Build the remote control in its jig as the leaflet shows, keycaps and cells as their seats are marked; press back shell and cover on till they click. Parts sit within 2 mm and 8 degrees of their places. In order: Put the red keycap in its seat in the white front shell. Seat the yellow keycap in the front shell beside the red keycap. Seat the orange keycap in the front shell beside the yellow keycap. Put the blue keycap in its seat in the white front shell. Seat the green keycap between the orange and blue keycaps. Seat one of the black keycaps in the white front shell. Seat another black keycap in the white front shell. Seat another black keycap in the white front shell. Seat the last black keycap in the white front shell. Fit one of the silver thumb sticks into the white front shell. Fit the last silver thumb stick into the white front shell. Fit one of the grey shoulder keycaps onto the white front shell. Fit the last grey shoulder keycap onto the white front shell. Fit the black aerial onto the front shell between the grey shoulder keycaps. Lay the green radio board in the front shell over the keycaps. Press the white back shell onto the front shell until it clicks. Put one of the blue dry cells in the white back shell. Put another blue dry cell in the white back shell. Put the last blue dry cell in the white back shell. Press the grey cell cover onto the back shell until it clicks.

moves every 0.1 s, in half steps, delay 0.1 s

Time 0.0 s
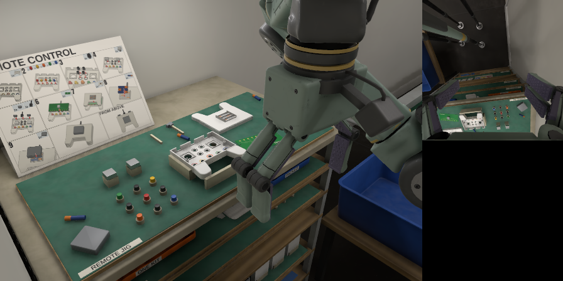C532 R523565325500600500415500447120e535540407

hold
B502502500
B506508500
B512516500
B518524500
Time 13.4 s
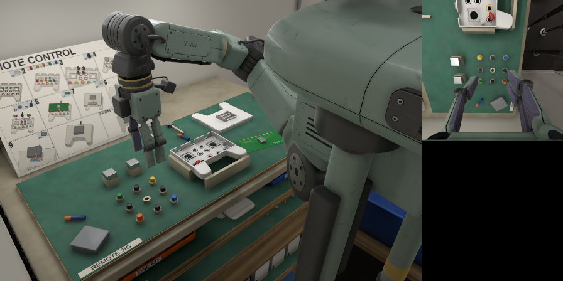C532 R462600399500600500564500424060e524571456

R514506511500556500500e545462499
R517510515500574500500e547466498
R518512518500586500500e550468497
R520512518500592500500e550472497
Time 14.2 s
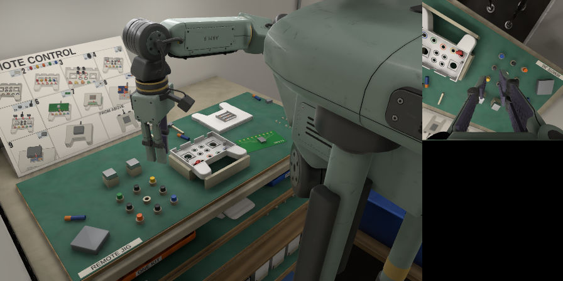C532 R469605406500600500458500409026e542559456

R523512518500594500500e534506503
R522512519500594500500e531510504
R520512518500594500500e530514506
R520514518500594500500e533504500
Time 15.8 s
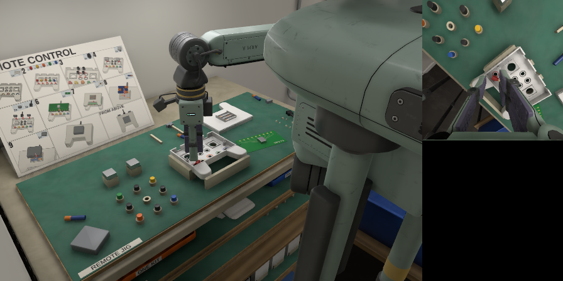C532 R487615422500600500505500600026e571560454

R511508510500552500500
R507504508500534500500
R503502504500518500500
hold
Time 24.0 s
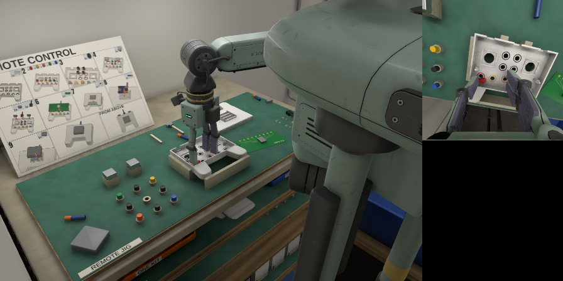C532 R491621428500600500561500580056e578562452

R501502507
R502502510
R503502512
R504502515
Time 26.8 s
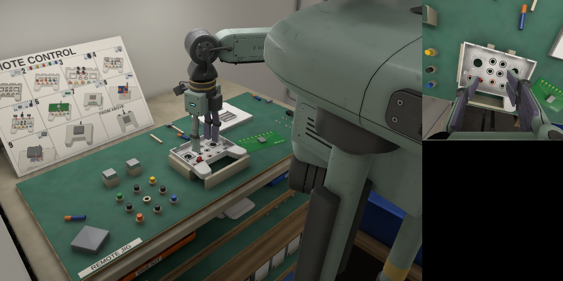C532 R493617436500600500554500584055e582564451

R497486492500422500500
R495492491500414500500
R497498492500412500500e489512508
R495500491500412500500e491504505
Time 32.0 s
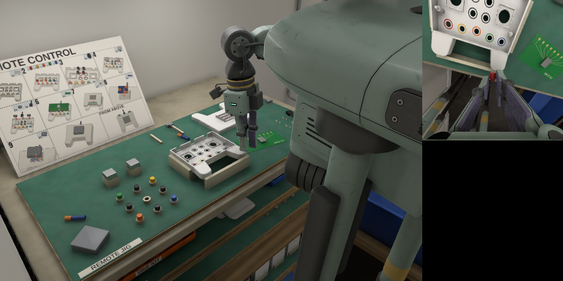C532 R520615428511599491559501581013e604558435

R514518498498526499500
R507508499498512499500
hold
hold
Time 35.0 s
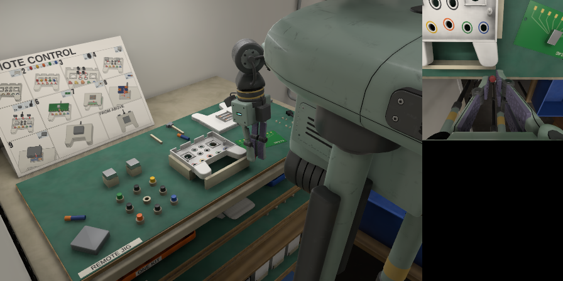C532 R524620427510599488576500565013e609561432

R441440471506500505500e449472531
R413468460509500509500e423486558
R398490453513500511500e398504578
R395496451512500512500e381514580
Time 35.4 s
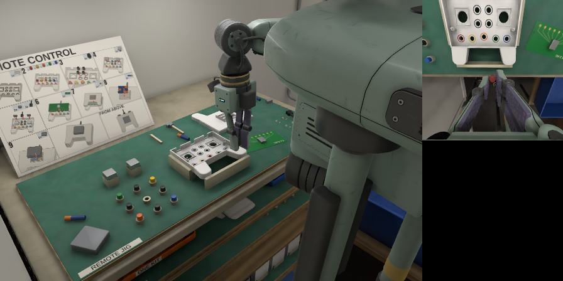C532 R510609420505600495576500565013e599555437

R397500451512500512500e373512570
R397504451512500512500e368504554
R397514451512500512500e360506541
R398522453512500512500e358516532
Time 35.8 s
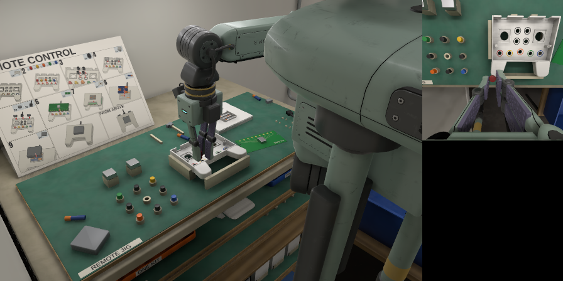C532 R489609409497600504576499565013e572556452

R402532455512500512500e363516518
R406540455512500512500e368520507
R419550461510500511500e385532504
R439556470507500508500e414526499
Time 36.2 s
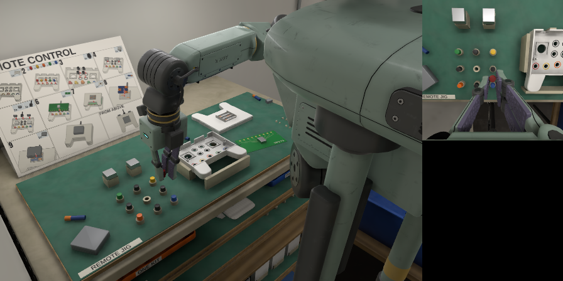C532 R468617400490599513576499565013e542559456

R461546484504500506500e448512493
R477530489505500504500e470506497
R487514494e485504499
hold
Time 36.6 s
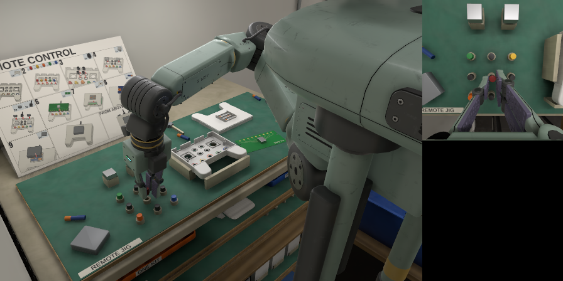C532 R461625396487598516576499565013e528562455

R500502500499500502500
hold
hold
hold
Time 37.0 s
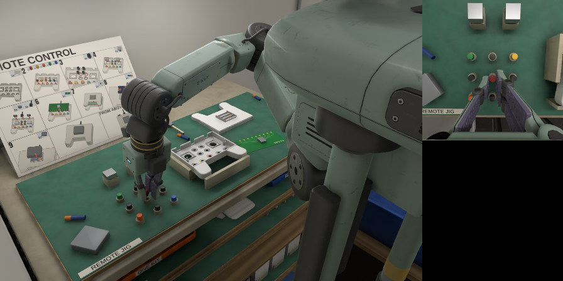C532 R461625396486598516576500565013e528563455

hold
R500506500
R500510500
R500510500
R500508500
R501506498
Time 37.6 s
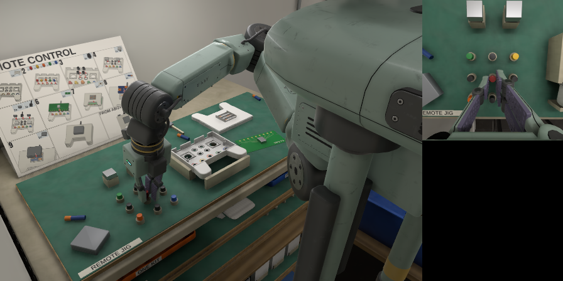C532 R461627396486598516576500565013e528563455

R501506498
hold
R500502500498500499507
hold
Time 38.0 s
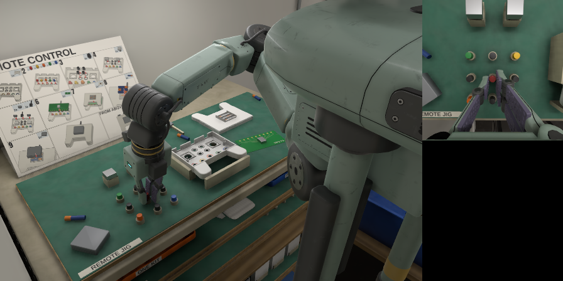C532 R461628396486598516576500565013e528564455

R499500502500500500500
hold
R500498500
R500494500
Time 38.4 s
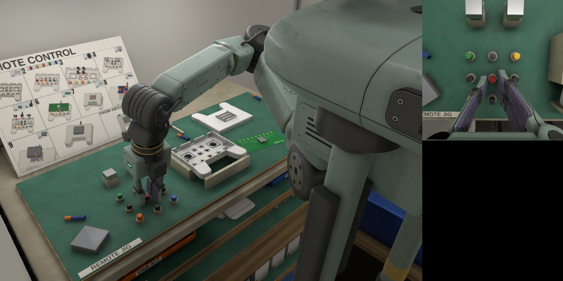C532 R461628396486598515576500565020e528564455

R500488500
R500484500
R500484500500502500500
R499486502496510498500
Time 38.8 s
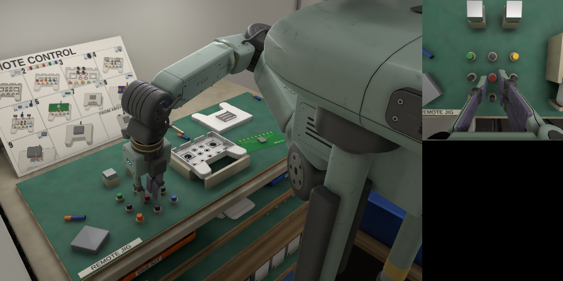C532 R461626396486598516576500565020e528563455

R498490504494520495500
R497492507488534492500
R496494509485546490500
R495496511482550491500
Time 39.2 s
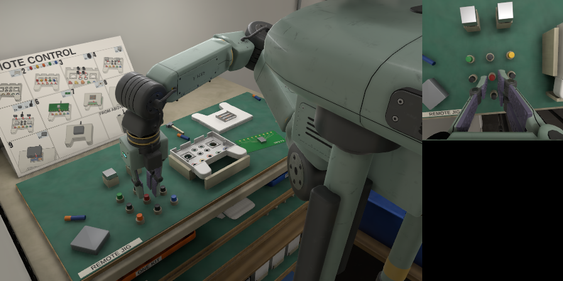C532 R460623397491599512584501554020e528562455

R496496509483546494500
R497496507487536496500
R497496505490524497500
R499500502495512497500
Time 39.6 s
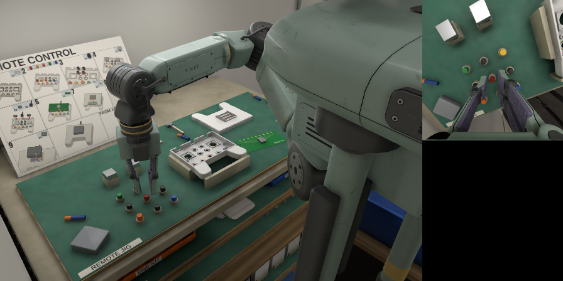C532 R459622398499600502597500524020e530562455

R500500500498504499500
hold
hold
hold
hold
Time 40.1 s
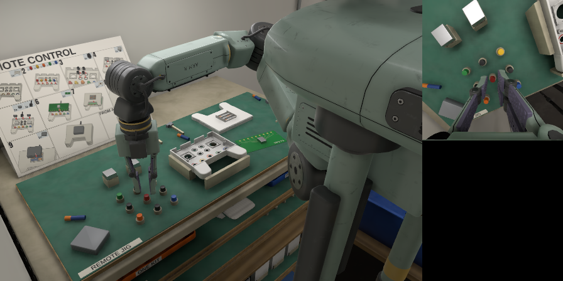C532 R459622399500600500598500518020e530563455

hold
R500508500
R500514500
R501516498
R501516498
R500514500
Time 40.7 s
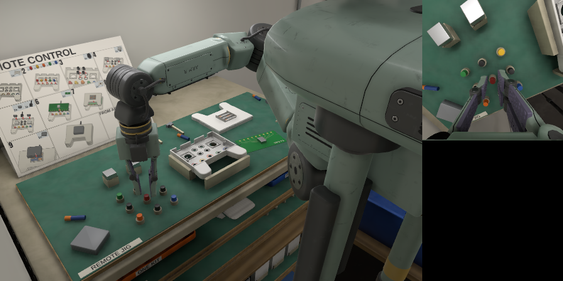C532 R459625399500600500598500518020e530564456

R499508502500500500489
R500504500
Re497506501
hold
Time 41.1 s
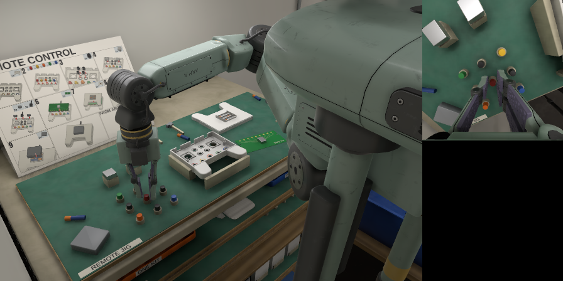C532 R459627399500600500598500518014e530564456

R500496500
R500484500
R505468504500504500497
R524458523502526496500
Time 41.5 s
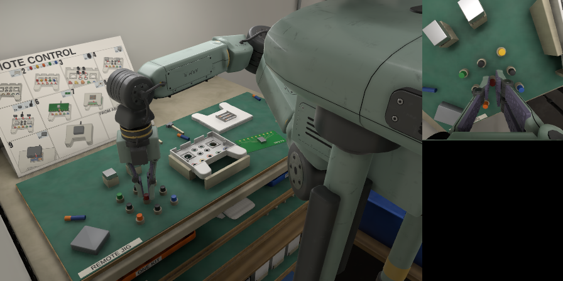C532 R459625399500600500598500519011e530564456

R545456544501550494500
R564462562500568491500e589474500
R573470570498576490500
R574476571496580489500
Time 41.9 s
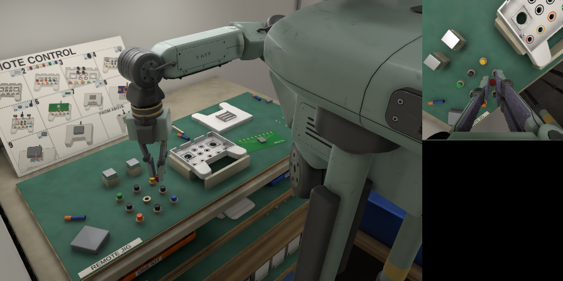C532 R468617407503600500599497487011e542559456

R572484568494578488500
R561504558495566491500
R548526548495552493500
R532532531496534494500
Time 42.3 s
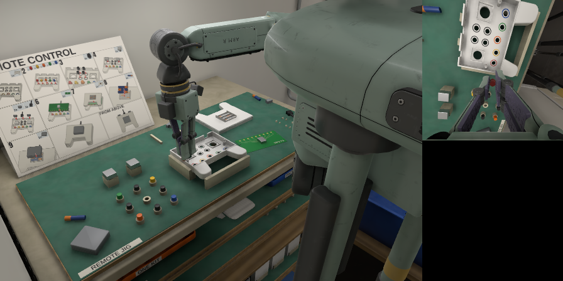C532 R482614421508599493577489437011e564555453

R518528518499520497500e520514501
R507514508501508498500
hold
R500500500
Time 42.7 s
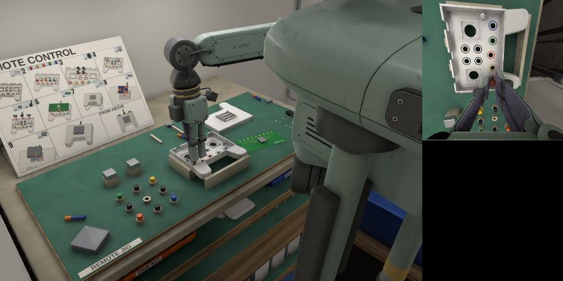C532 R487619426509599490564486425011e570557453

hold
hold
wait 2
R500504500
R500510500
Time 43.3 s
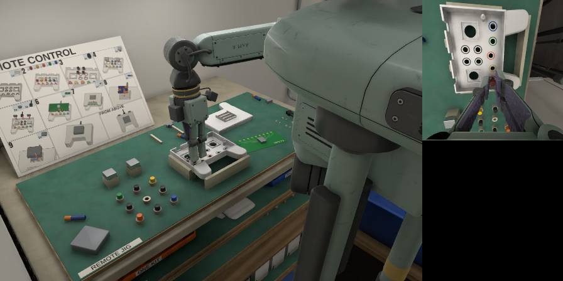C532 R487619426509599490565486425011e569557453

R501510498
R501508498
R500506500
R500508500
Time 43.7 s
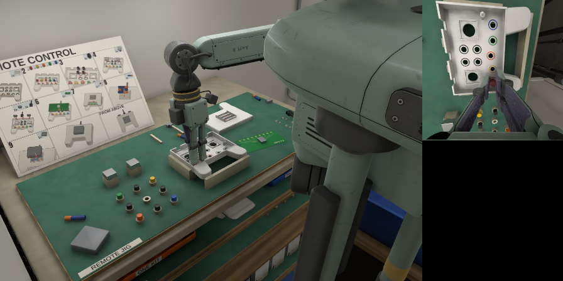C532 R487621426509599490565486425011e569558453

hold
hold
R500500500
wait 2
R500500500500500500503
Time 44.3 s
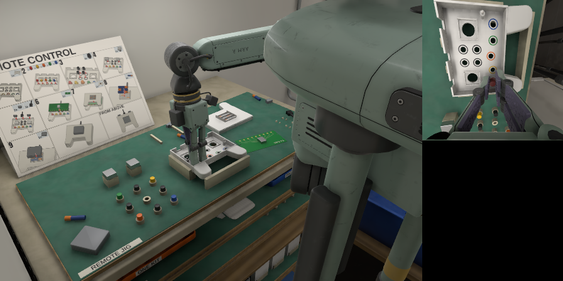C532 R487622426509599490565486425011e569558453

hold
R500492500
R500476500
R487462496501492503506
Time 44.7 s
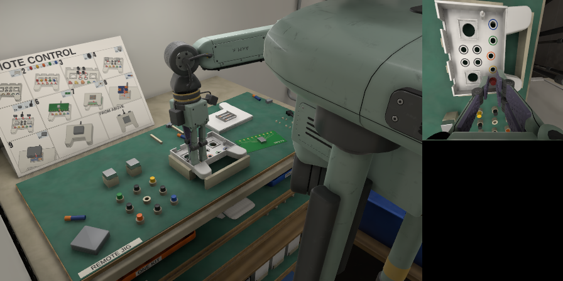C532 R487621426509599490565486425014e569558453

R462454486505478504500
R435470473508464506500
R411498464508450511500e404502516
R409526463507448512500e403520518
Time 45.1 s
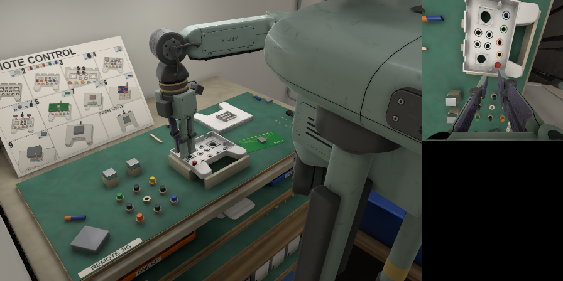C532 R478614422507600495578492438020e562554453

R423538467506454512500
R445536476505466509500
R465528485502480505500
R482518491500490504500
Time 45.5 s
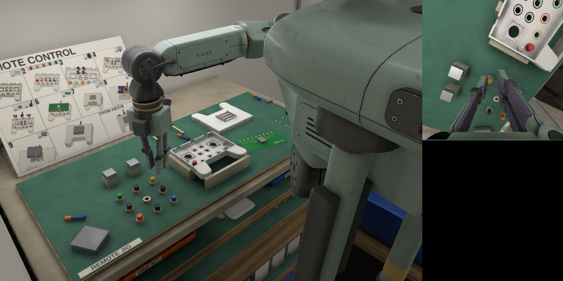C532 R463621415501600500593499464020e544558455

R493510497
hold
hold
hold
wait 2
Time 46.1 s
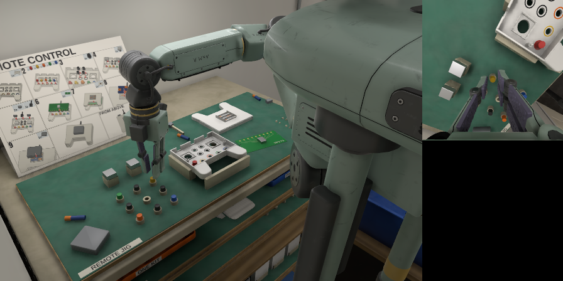C532 R461622415500600500594500467020e542560456

hold
R500506500
R500512500
R500516500
R501518498
R501514498
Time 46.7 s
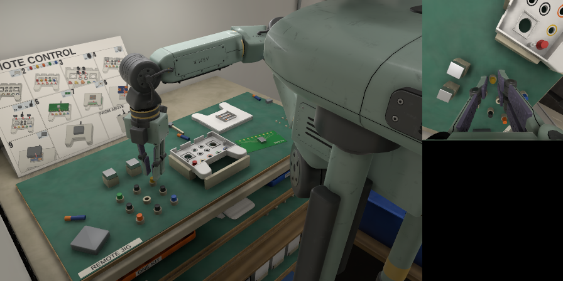C532 R461624415500600500594500467020e542560456

R500508500502500501489
hold
hold
hold
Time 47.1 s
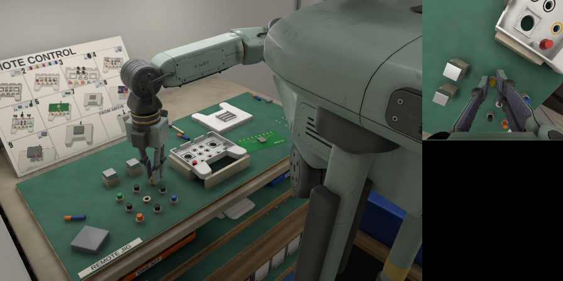C532 R461627414499600501594501467012e542561456

hold
hold
R500498500
R500488500
R504476502498502499500
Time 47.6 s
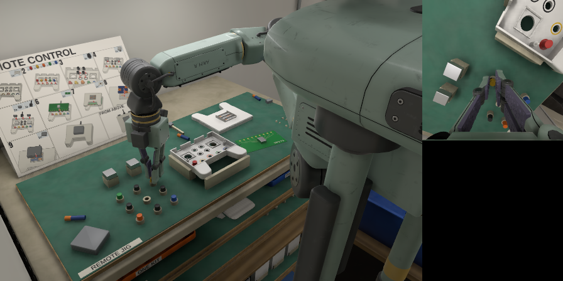C532 R461626414499600501594501467011e542561456

R525466512497512496500
R550462524497524492500
R572460535495534491500e577484493
R582462542495540491500e589490490
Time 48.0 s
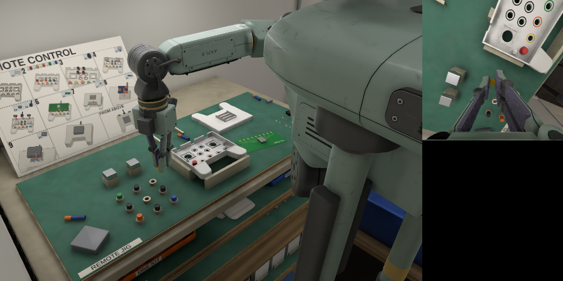C532 R468619418502600499590497456011e548557455

R587472544494542490500
R583488540492540489500
R567508532494534490500
R549524523496524494500
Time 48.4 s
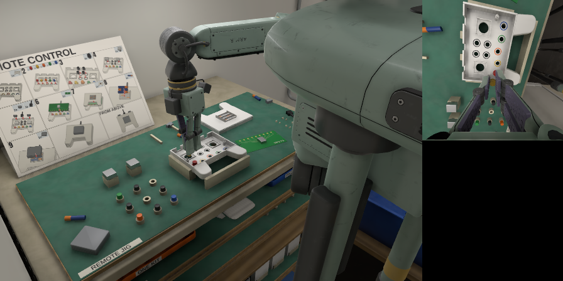C532 R486614427507599493572490432011e567556453

R532528516497516496500
R520522510497508496500
R507510503499504497500
R502504501
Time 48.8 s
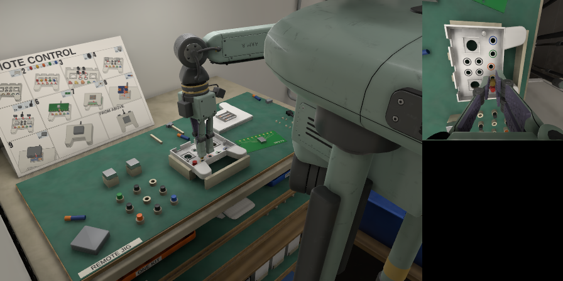C532 R492619430509599490565486425011e576558451

hold
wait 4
R500504500
R500508500500498500500
R500510500
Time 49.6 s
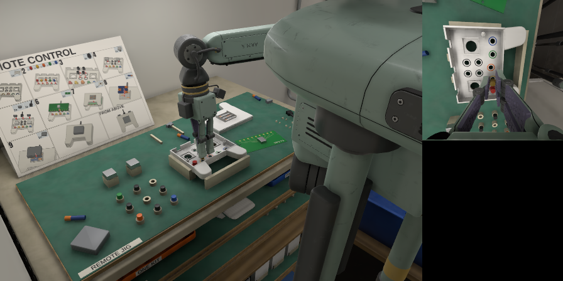C532 R492619430509599490564486425011e576558451

R500508500
R501508498
R501508498
hold
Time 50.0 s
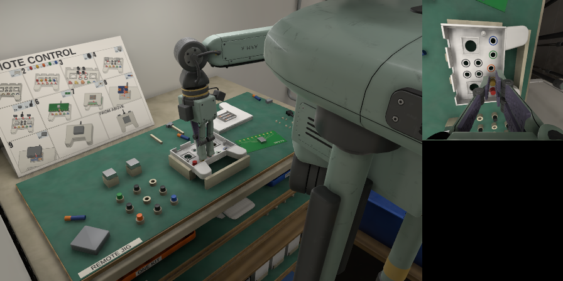C532 R492621430509599490565486425011e575559451

Re501506503
hold
R500502500
hold
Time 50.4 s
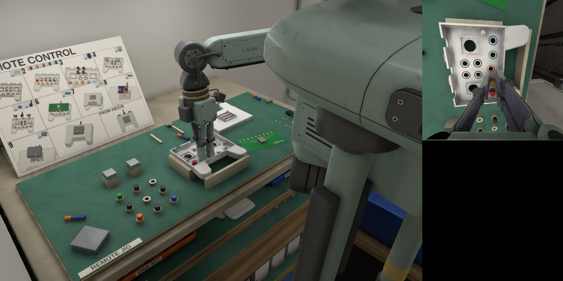C532 R492622430509599490565486425011e576560452

hold
R500500500500500500503
hold
R500496500
